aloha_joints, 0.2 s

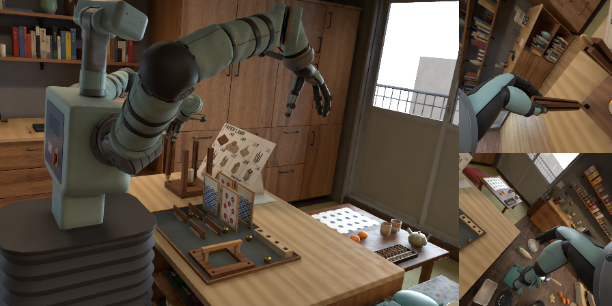R joints 36 129 -9 104 145 -81 41, 380 -407 525, 0 0 -100, 100 0 0, 81, tips 13 -10 103, 18 89 104, 3 89 105. L joints 89 71 -101 71 118 -118 145, 488 514 228, -27 -2 -96, 6 -100 0, 15, tips 12 -26 106, 18 -54 106, 3 -53 105. Torso joints 305. Base. Camera -251 -1069 664, 53 80 -27, 84 -53 8
[1.557, 1.246, -1.759, 1.242, 2.062, -2.062, 2.530, 0.18, 0.012, -0.026, 0.106, 0.018, -0.054, 0.106, 0.003, -0.053, 0.105, 0.629, 2.255, -0.153, 1.816, 2.539, -1.421, 0.708, 1.00, 0.013, -0.010, 0.103, 0.018, 0.089, 0.104, 0.003, 0.089, 0.105, 0.305, 0.000, 0.000, 0.000]

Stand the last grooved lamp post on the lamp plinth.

[1.547, 1.252, -1.746, 1.244, 2.047, -2.037, 2.500, 0.00, 0.012, -0.040, 0.103, 0.018, -0.047, 0.104, 0.003, -0.047, 0.103, 0.629, 2.255, -0.153, 1.816, 2.539, -1.421, 0.708, 1.00, 0.013, -0.010, 0.103, 0.018, 0.089, 0.104, 0.003, 0.089, 0.105, 0.305, 0.000, 0.000, 0.000]
